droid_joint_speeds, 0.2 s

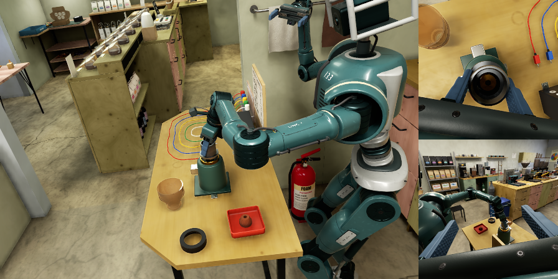R joints 51 44 23 117 -53 90 -16, 306 -244 521, 19 98 -7, 96 -18 21, 110. L joints 91 47 -89 108 -107 79 57, 517 181 173, 37 -3 -93, -9 -100 0, 55. Torso joints 405. Base. Camera 87 1086 798, 36 -78 -51, -93 -35 -12

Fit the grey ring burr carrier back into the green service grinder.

[0.00, 0.00, 0.00, 0.00, 0.00, 0.00, 0.00, 0.00, -0.05, 0.00, -0.02, -0.01, -0.05, -0.04, 0.01, 0.58, 0.000, 0.000, 0.000, 0.00]
